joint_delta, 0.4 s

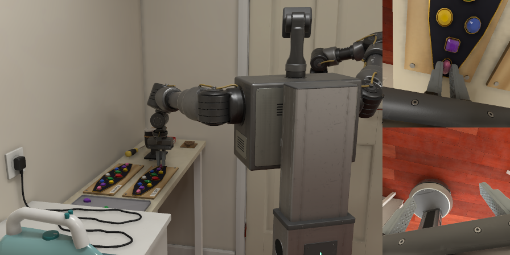R joints 122 39 -123 106 -73 20 153, 514 -320 222, 0 0 -100, 0 -100 0, 110. L joints 88 23 -115 42 -71 18 89, 661 365 34, 0 0 -100, 40 92 0, 13. Torso joints 723. Base. Camera -1220 581 679, 95 -18 -24, -19 -98 -2

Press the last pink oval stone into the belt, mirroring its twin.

R497494499490500502496500 L473474481438519525478487 B500500500
